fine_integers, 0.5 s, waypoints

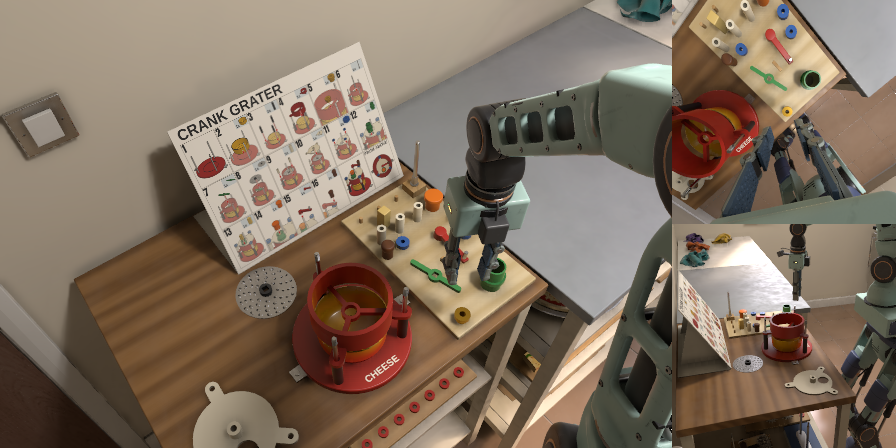R 351 -165 168, 1 1 -100, -48 -88 -1, 39. Base. Camera 48 268 889, 54 -35 -77, -59 -81 -5
35062,-16548,16822,-30367,7764,-64,3925,0,0,0

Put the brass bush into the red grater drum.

34688,-17196,4524,-30442,7782,-62,3926,-4,-13,0
